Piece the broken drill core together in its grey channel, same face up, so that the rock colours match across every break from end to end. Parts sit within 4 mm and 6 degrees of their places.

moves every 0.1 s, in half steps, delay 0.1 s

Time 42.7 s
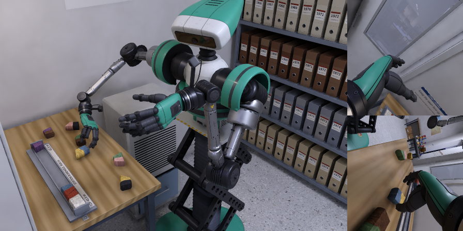C530 R391717560467582454573492432068t515505625i524588626m507588625r491540566l479539559e446637637 L468600434403513520519491598096t515512623i521394624m504394625r487393622l472396602e539675456

R477526484501502502500t501509500i499496500m500495499r499500498l500501498
R481528481t500503500i500496500m500496500r499500500l500501500
R485524484t500507500i500491500m500491500r500500501l500500501
R492518491t500510500i500488500m500488501
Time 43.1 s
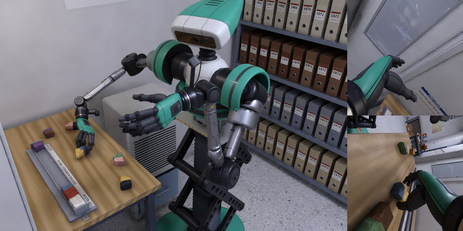C530 R387723557466582454573492432056t515511625i524582626m506582625r490540565l478539559e446648633 L468600434403513520519491598096t515512623i521394624m504394625r487393622l472396602e539675456

R497510495t500511500i500488500m500488500
Rt500510500i500495500m500488500
Rt500503499m500498499
Rt501514498i499495499m500496498r500500497l501501498
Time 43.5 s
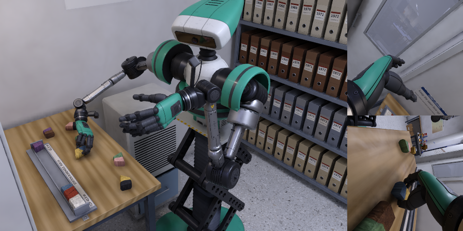C530 R386724556466582454573492432043t515516625i524575626m507573626r490540566l478539560e446649632 L468600434403513520519491598096t515512623i521394624m504394625r487393622l472396602e539675456

Rt502523495i499491498m499492496
Rt502524495i499490498m499490497r500500497l501501497
R501494502t502525494i499487497m500488496r500500497
R503480501r500500497l500500498
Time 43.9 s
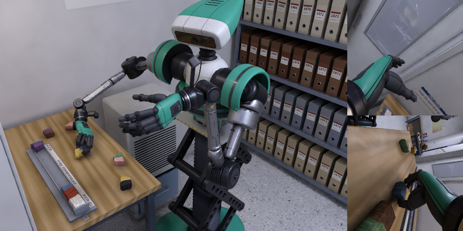C530 R386724556466582455572492432041t515518624i523574626m506573625r490540563l479540557e446649632 L468600434403513520519491598096t515512623i521394624m504394625r487393622l472396602e539675456

R501458497500502500500r500500497l500500498
R501434490500506500500m499488497r500500497l500500498
R503432479500516500500e490426518
R504446462500528500500r500501497l500501498e489424512
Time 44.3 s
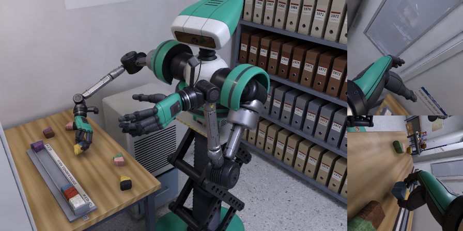C530 R386713555464582457569492428041t515518624i524574625m506573625r490540559l479540554e445639636 L468600434403513520519491598096t515512623i521394624m504394625r487393622l472396602e539675456

R505468452500536500500e489438505
R502480448500540500500
R501490450500540500500r499501499l500501498
R499492451500542500500
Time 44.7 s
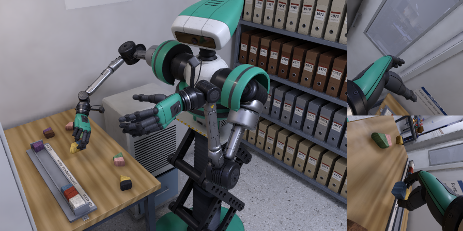C530 R386709546454583468548493412041t515518624i524574625m506573625r490541557l478541552e443630636 L468600434403513520519491598096t515512623i521394624m504394625r487393622l472396602e539675456

R500494455500538500500
R498494461498532501500r500501499
R499496465499528503500
R500498467500526500500
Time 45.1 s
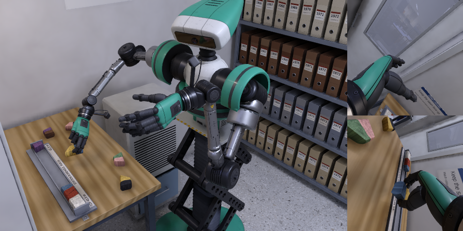C530 R385708538447582479527493404041t515518624i524574625m506573625r490542556l478542551e443634635 L468600434403513520519491598096t515512623i521394624m504394625r487393622l472396602e539675456

R499496465500526500500
R497496466500528500500
R496496464499532503500
R496498460499536503500
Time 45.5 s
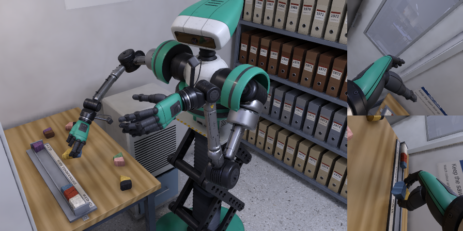C530 R385708531444582489509493401041t515518624i524574625m506573625r490542556l478542551e443644632 L468600434403513520519491598096t515512623i521394624m504394625r487393622l472396602e539675456

R494498454499540503500
R495496451499542503500
R496498450498542501500
R496500450498542501500
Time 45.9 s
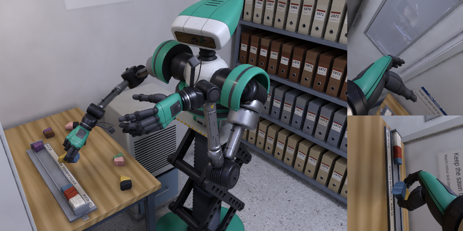C530 R384708522443582504482492402041t515518624i524574625m506573625r490542556l478542551e447664622 L468600434403513520519491598096t515512623i521394624m504394625r487393622l472396602e539675456

R496502450500542500500
R496502450501542502500
R496504450501542502500
R496504450501542502500
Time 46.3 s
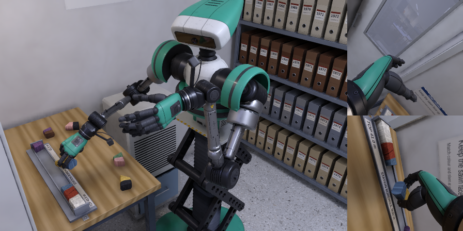C530 R384709512447582520455492411041t515518624i524574625m506573625r490542556l478542551e450678603 L468600434403513520519491598096t515512623i521394624m504394625r487393622l472396602e539675456

R498504449500540500500
R498506449500540500500
R496506450500538500500
R497504454501536502500
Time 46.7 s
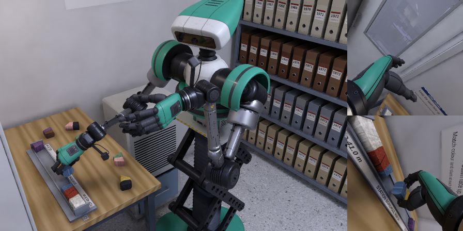C530 R383710504453582532434492425041t515518624i524574625m506573625r490542556l478542551e451682588 L468600434403513520519491598096t515512623i521394624m504394625r487393622l472396602e539675456

R498502463501530502500
R500502474500520500500
R499502484500512500500
R500500493498506501500
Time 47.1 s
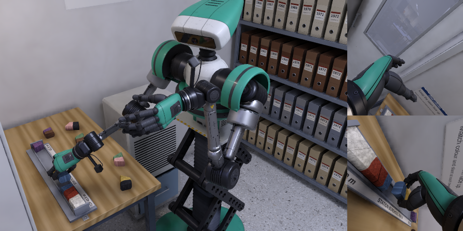C530 R383711497460582541421492439041t515518624i524574625m506573625r490542556l478542551e453682571 L468600434403513520519491598096t515512623i521394624m504394625r487393622l472396602e539675456

hold
hold
hold
R502508499505500504500
R501518497509500506500
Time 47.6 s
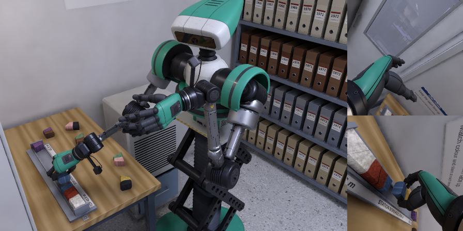C530 R383711497460582541421491440041t515518624i524574625m506573625r490542556l478542551e453682571 L468600434403513520519491598096t515512623i521394624m504394625r487393622l472396602e539675456

R502530496509500506500
R502532496
R505530497
R505522497
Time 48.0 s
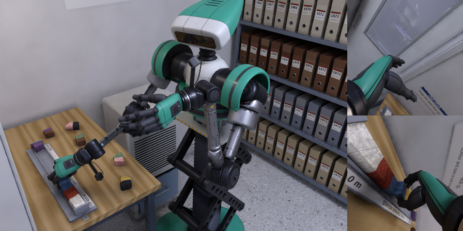C530 R383717496457578545421491439041t515518624i524574625m506573625r490542556l478542551e454682569 L468600434403513520519491598096t515512623i521394624m504394625r487393622l472396602e539675456

R505516497
R502510496
R501506497
R500502500
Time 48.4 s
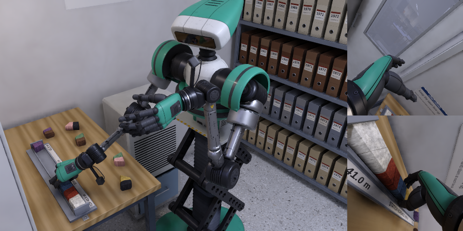C530 R384721496457578545421492439041t515518624i524574625m506573625r490542556l478542551e455682568 L468600434403513520519491598096t515512623i521394624m504394625r487393622l472396602e539675456

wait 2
R500500500t500512498i499494499m500494499
Rt500499500i500499500m500499500
Ri500501500m500501500
Rt500499500i500502500m500502500
Rt500499500i500503500m500503500
hold
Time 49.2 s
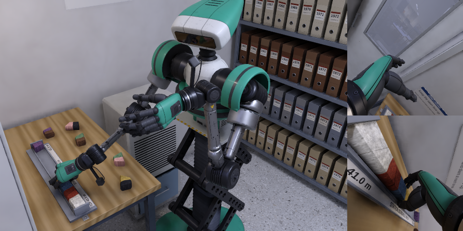C530 R384721495457578545421491439047t515514625i524577625m506576626r490542556l478542551e455682568 L468600434403513520519491598096t515512623i521394624m504394625r487393622l472396602e539675456

Ri500501500
Rm500501500r500500501l500500501
Rt500501500m500501500r500500503l501498503
Rt500502500r500499503l500499503
Rr500498507l501498505
R501498502t500498500i500503500m500503500
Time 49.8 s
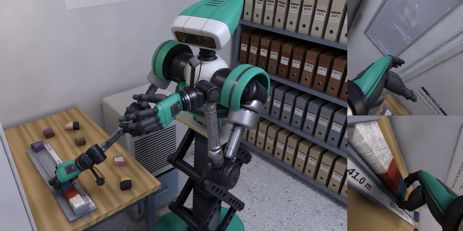C530 R384721495457578545421491439047t515515625i524577625m506577626r490542559l478541554e455682568 L468600434403513520519491598096t515512623i521394624m504394625r487393622l472396602e539675456

R501486502t500492500i500509500m500509500l501499504
R501470502t500490500i500510500m500511500r500500502l500500502
R503446501500494500500r500500502l500500502
R511434502500488500500
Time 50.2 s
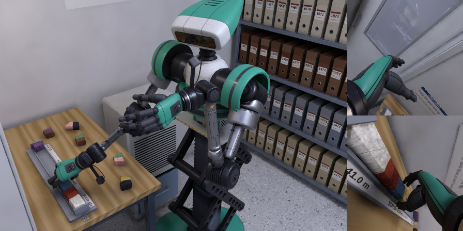C530 R384717496457578545421491439064t515507625i524586626m506586626r490540565l479539558e454682569 L468600434403513520519491598096t515512623i521394624m504394625r487393622l472396602e539675456

R522442508500476500500
R533460510501466502500
R535476510501460502500e492502569
R535486510501460502500e491498570
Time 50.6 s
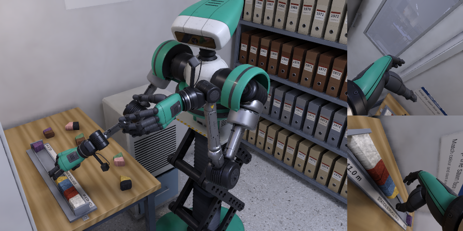C530 R388707496449578536434491426068t515505625i524588626m506588626r490540566l479539559e453683579 L468600434403513520519491598096t515512623i521394624m504394625r487393622l472396602e539675456

R535494510501460502500
R537500509501458502500
R535502510501458502500
R535502510501458502500
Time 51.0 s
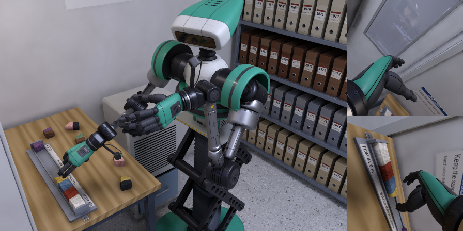C530 R395706498440577521457491410068t515505625i524588626m506589626r490540566l479539559e452682593 L468600434403513520519491598096t515512623i521394624m504394625r487393622l472396602e539675456

R535502510500460500500
R535502510500460500500
R534504512498458501500
R534504512498458501500
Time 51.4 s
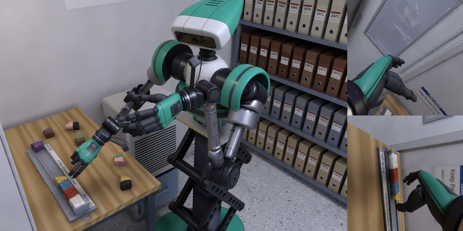C530 R402706499436576503484491402068t515505625i524588625m506589626r490540566l479539559e450677606 L468600434403513520519491598096t515512623i521394624m504394625r487393622l472396602e539675456

R533504510500458500500
R533506510500460500500
R533506510499460503500
R534506512498458501500
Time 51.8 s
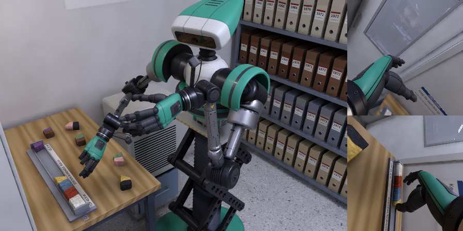C530 R409707500437576484512490401068t515505625i524588625m506589626r490540566l479539559e446668616 L468600434403513520519491598096t515512623i521394624m504394625r487393622l472396602e539675456

R534508512500458500500
R531508511500458500500
R533508510500458500500
R533508510500458500500
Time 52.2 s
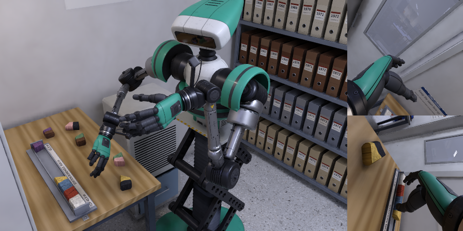C530 R416708502443575466540490409068t515505625i524588625m506589626r490540566l479539559e441656622 L468600434403513520519491598096t515512623i521394624m504394625r487393622l472396602e539675456

R533508510500458500500
R530508509497460499500
R525506510497462499500
R525508510500462500500
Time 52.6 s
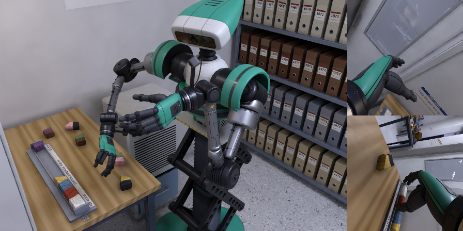C530 R422710503453574451563489423068t515505625i524588625m506589626r490540566l479539559e437646622 L468600434403513520519491598096t515512623i521394624m504394625r487393622l472396602e539675456

R530506507498460501500
R533506507497458499500
R533504507497458499500
R530506507497458499500
